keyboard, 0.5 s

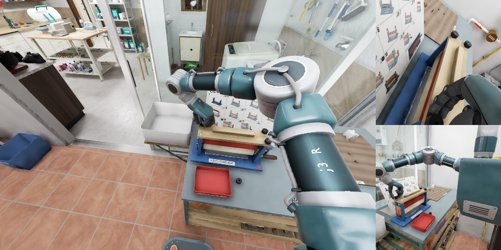R 68 432 430, -1 100 0, 96 1 -26, 25, tips 15 27 124, 24 66 125, 6 67 125, -10 40 66, -21 39 60. Base. Camera 634, 0 72 69, 100 0 0

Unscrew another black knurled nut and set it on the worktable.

> q10 x4 thumb 0 -2 0 index 0 -2 0 middle 0 -3 0
